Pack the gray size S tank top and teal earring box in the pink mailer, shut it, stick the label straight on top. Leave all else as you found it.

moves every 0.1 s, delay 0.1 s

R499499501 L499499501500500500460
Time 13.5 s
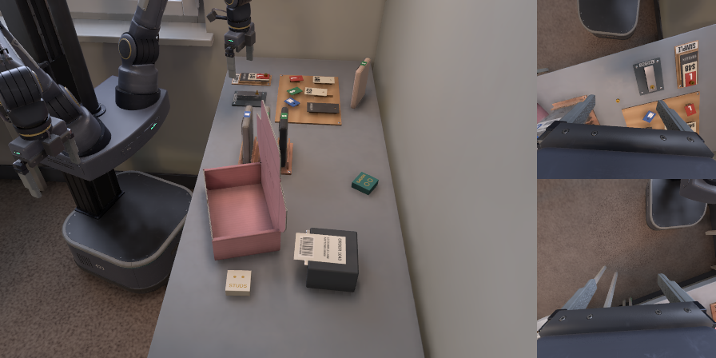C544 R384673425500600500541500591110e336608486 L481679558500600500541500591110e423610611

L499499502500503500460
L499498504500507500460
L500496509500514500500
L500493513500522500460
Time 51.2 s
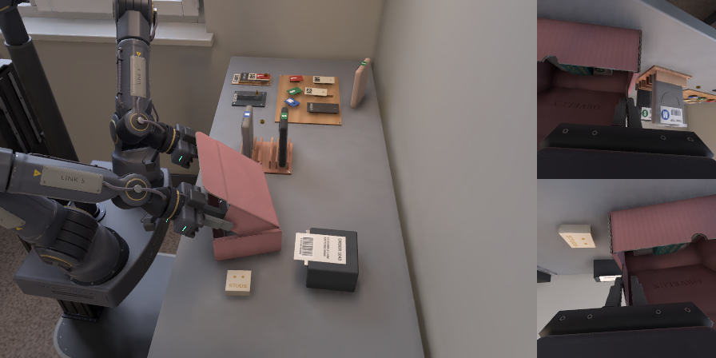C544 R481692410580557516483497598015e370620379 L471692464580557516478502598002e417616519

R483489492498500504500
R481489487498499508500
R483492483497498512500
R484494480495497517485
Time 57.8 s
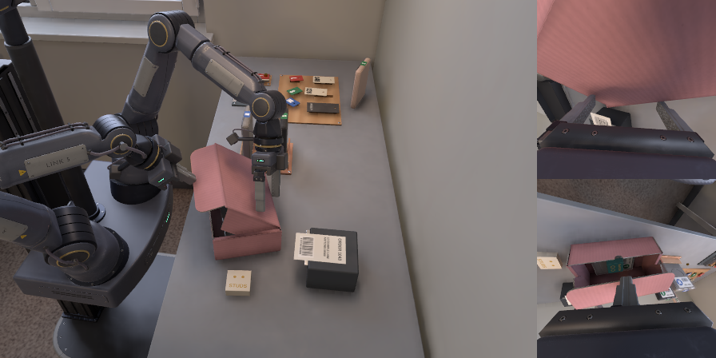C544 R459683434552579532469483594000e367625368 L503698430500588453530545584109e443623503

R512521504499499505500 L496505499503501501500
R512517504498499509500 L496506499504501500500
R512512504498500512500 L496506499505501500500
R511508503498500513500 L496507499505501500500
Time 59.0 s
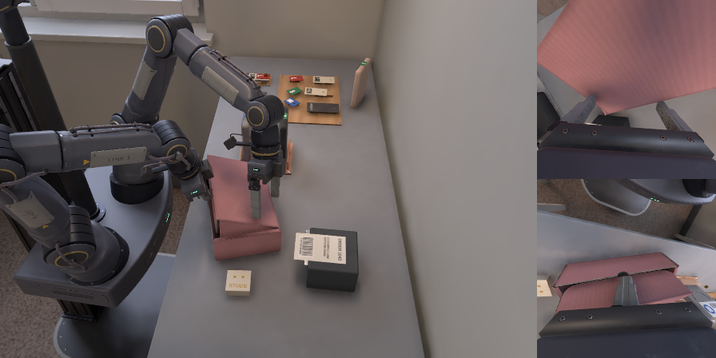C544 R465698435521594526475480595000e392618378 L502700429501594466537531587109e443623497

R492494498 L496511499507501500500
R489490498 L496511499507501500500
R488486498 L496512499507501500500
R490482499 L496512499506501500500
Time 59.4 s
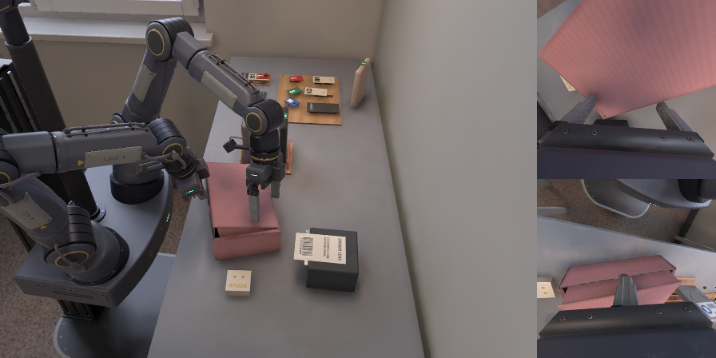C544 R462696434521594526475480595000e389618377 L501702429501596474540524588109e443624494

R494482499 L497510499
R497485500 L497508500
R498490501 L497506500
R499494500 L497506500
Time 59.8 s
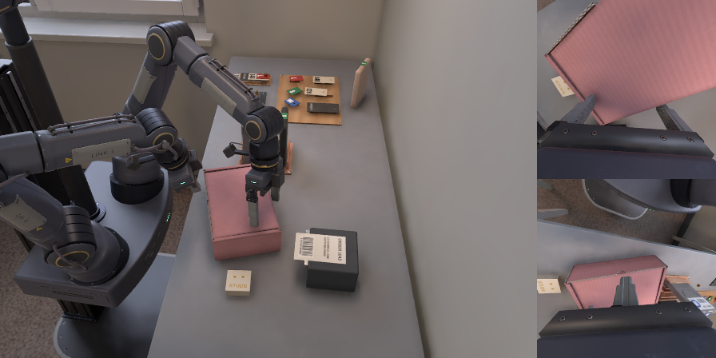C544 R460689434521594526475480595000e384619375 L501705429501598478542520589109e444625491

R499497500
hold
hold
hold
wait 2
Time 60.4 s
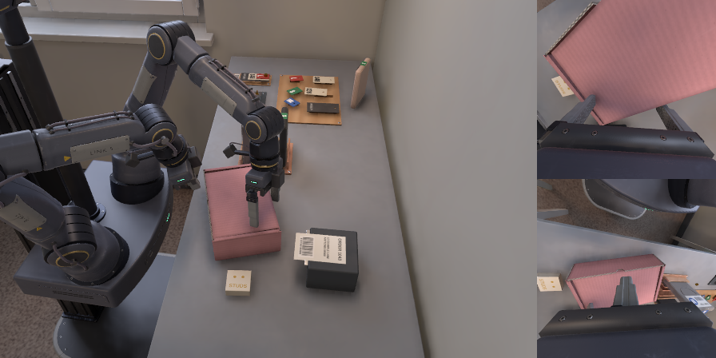C544 R460687434521594526475480595000e384619375 L501705429501597477542520589109e444625492

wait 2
R506500494497497498500 L498498500
R513501487493492495526 L498490501
R523502476487486491500 L499479504501502498500
R532502468482480488500 L499473509499507497460
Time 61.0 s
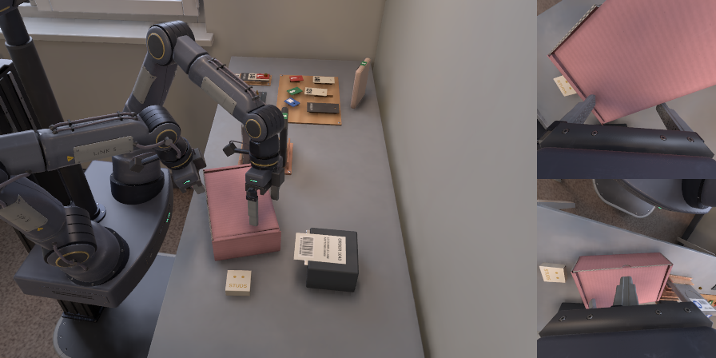C544 R464688430524595521466488593000e385619376 L501702429500598478542520589109e444625492

R539503464480478487500 L495478518496515496460
R543503463479477486500 L491485528494523494460
R544504466479476486500 L488489532493526492500
R546505469479476485500 L487491533493527492500
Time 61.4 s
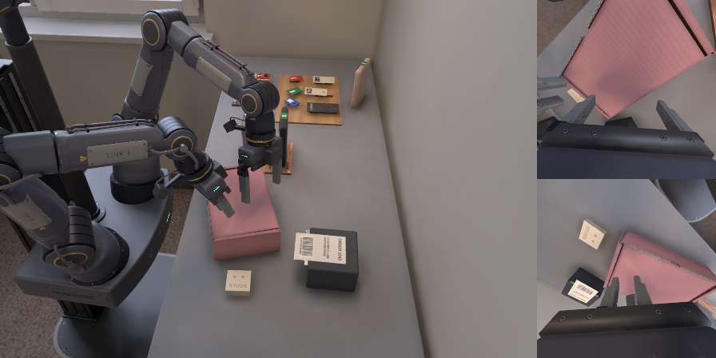C544 R479689416536593505441519578026e390618377 L499694436501596473561521577109e439621502

R549506473478476485500 L487493534493528493460
R551506478478476485500 L487495534493528493460
R551507485479477486500 L487495532494527493460
R548507491481478486500 L488495529494525493460
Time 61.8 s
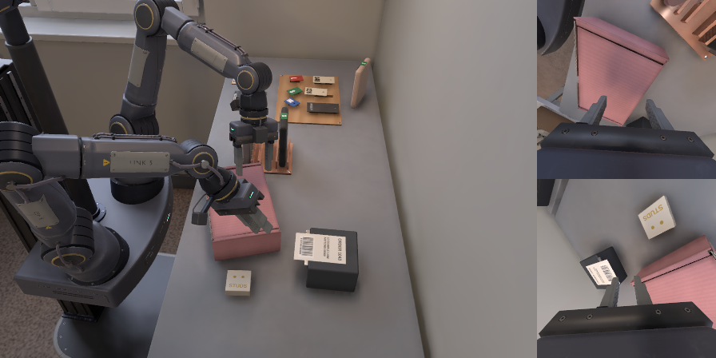C544 R503692403558581492426556536026e400618380 L493691452499592461591518539069e432619517

R537506496486483489500 L491497522495519495460
R523504499491490493500 L494498514497512497460
R512501499495495496500 L496499507499506498460
L498499502500502499471
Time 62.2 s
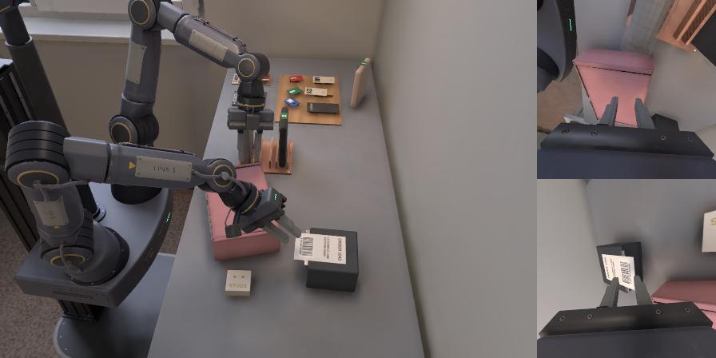C544 R518695401570571492429570508026e410619382 L490690461495590456598513514029e427619524

hold
hold
hold
hold
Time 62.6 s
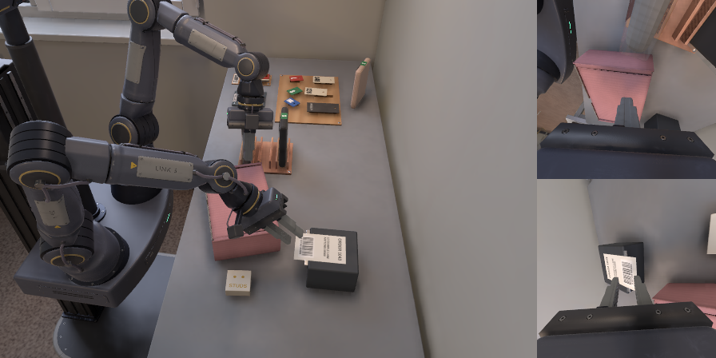C544 R518695401570571492430571508026e410619382 L490690461495590456598512513000e426619524

R499504500
R498509500
R499515500
R500518500
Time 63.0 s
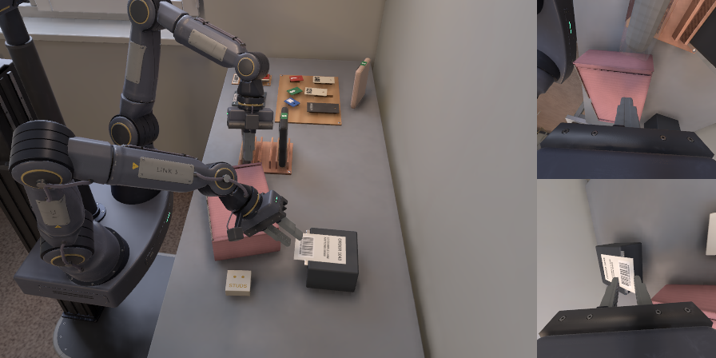C544 R518698401570571492430571508026e411619383 L490690461495590456598512513000e426619524

R504514499
R508508499
R510503499
R509499499
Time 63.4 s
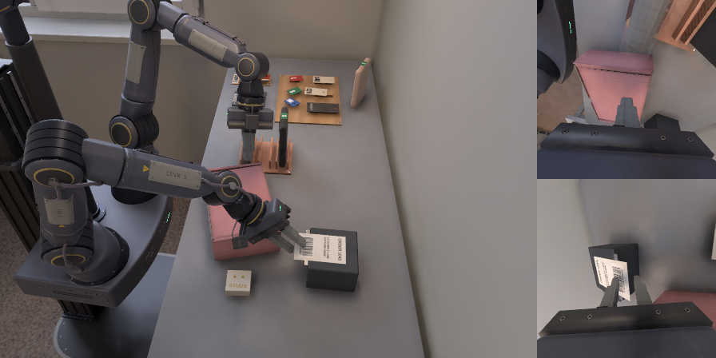C544 R521703401570571492430571508026e416620384 L490690461495590456598512513000e426619524

R505494499
R502490500
R501488500
R501487500
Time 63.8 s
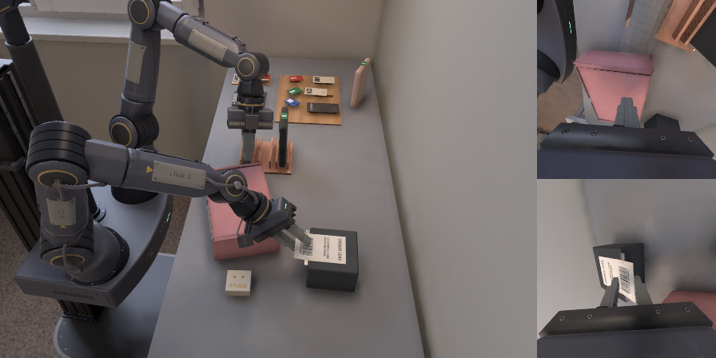C544 R523701401570571492430571508026e417621384 L490690461495590456598512513000e426619524

R500491500
hold
hold
R499499500500500500474
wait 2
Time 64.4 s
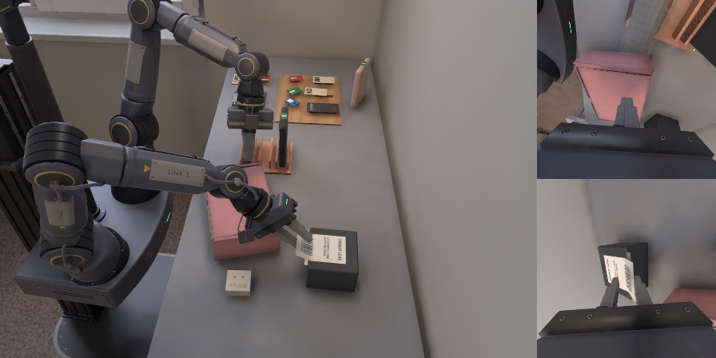C544 R523698401570571492430571508026e416621383 L490690461495590456598512513000e426619524

hold
hold
hold
hold
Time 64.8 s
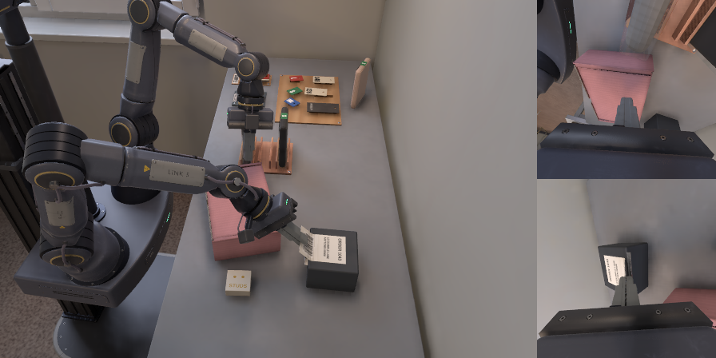C544 R523698401570571492430571508000e416621383 L490690461495590456598512513000e426619524

hold
R501492500
R504483500
R506470499
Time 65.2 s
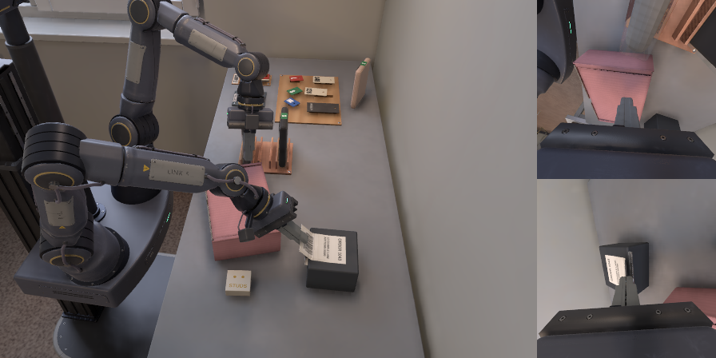C544 R523697401570571492429570508000e416621383 L490690461495590456598512513000e426619524

R506464500
R499465505500499499500
R490471512500497500500
R477479524500494500500
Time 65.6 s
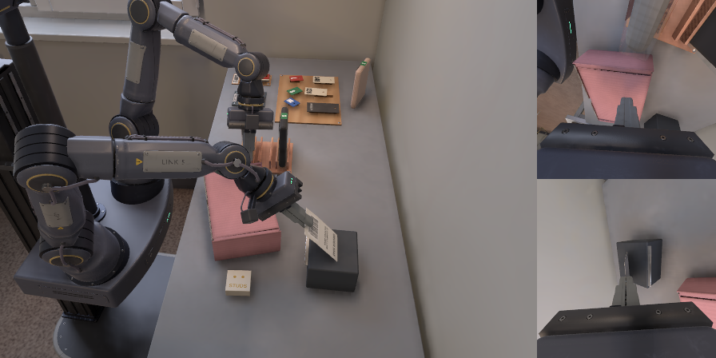C544 R525682402570571493430571507000e413620381 L490690461495590456598512513000e426619524

R467488532500492500500
R461493537500492500500
R459497537500492500500
R459500538500491500500
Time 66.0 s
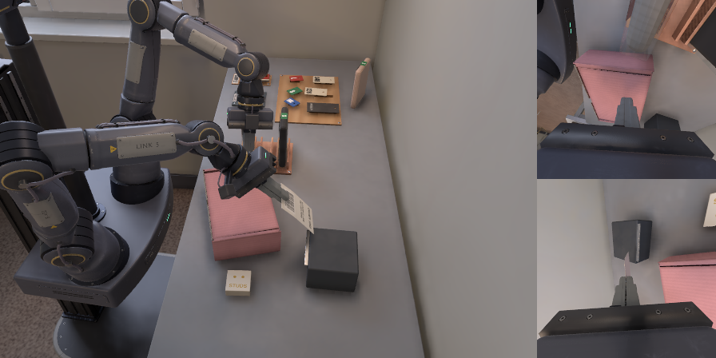C544 R510677416571571500429571499000e403618380 L490690461495590456598512513000e426619524

R458501538500491500500
R460500537500491500500
R463499534501492500500
R472499526501494501500
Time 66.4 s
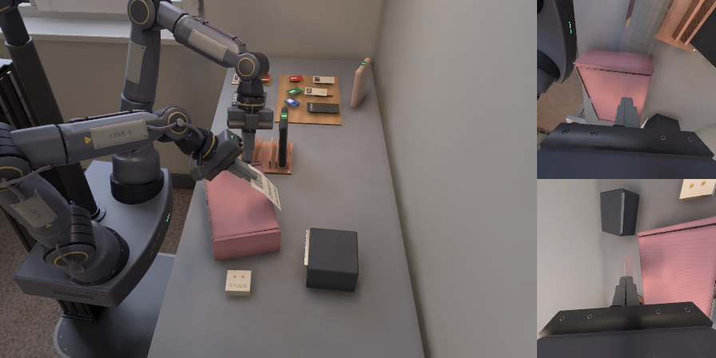C544 R493677433571570510431571489000e393618379 L490690461495590456598512513000e426619524

R482499517500496501500
R490499509
R496499502500499500500
hold
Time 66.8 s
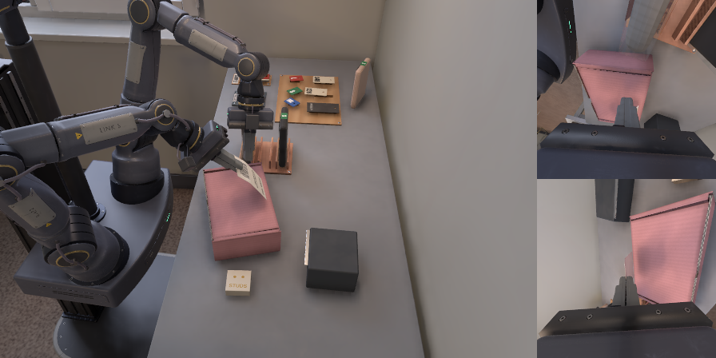C544 R486677439569571514431571486000e390618378 L490690461495590456598512513000e427619524

hold
R497505500
R494511499
R491516498
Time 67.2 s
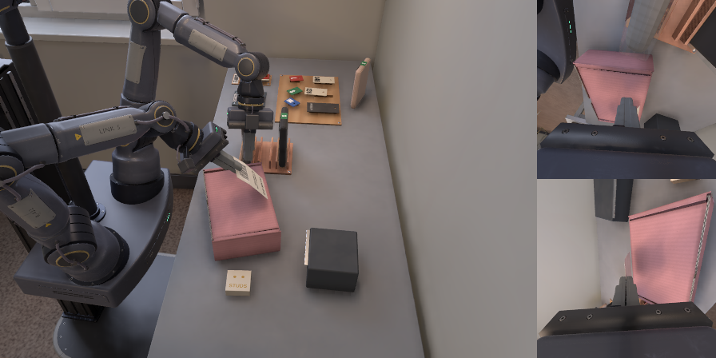C544 R485678439569571514431571486000e390618378 L490690461495590456598512513000e426619524

R488519497
R486520497
R487518497 L499500499
R488518498 L500502495
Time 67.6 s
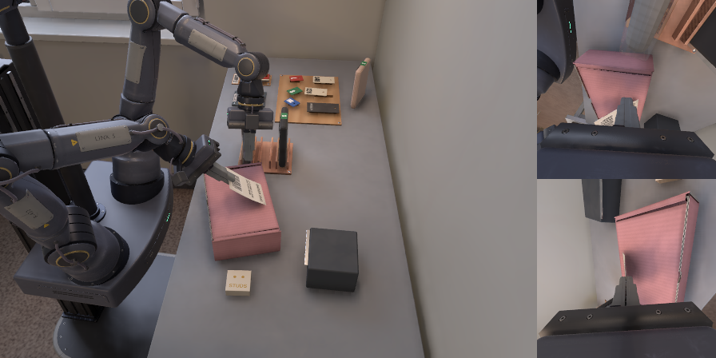C544 R480687437570570514431571486000e388618377 L490690461495590456598512513000e426619524

R490518498 L501504488
R492516498 L504508478
R494514499 L506512469
R495512500 L506514467
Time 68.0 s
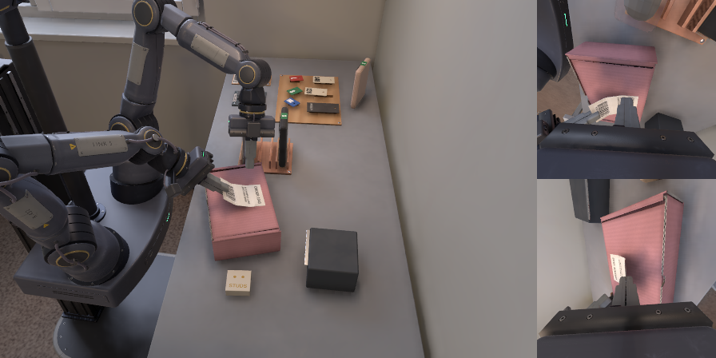C544 R477694437570571514431571486000e388618377 L491693454495590456598512513000e430620522

R496510499 L505513472
L502512483
R499501500 L501511493
L500510499
